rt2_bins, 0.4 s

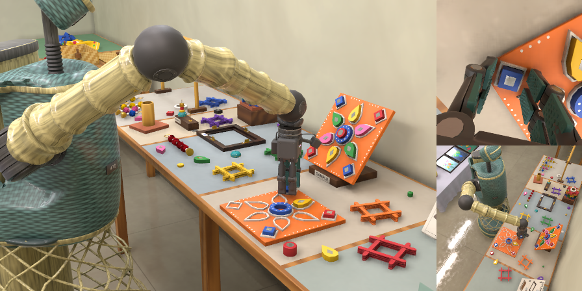R 693 127 836, 0 0 -100, 4 -100 0, 44. Base. Camera 1026 -1325 1487, -33 88 -34, 94 34 -3

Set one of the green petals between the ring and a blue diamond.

0 128 129 139 128 128 126 154 128 128 128
